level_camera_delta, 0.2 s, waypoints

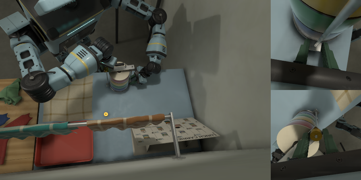R -76 868 459, 1 100 1, -93 0 37, 32. L 76 1086 488, -63 77 -11, -18 0 98, 28. Base. Camera 1106, 9 93 36, 99 -10 0

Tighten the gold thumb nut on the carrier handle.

R500500500500446500500 L500500500500500500473 B500500500
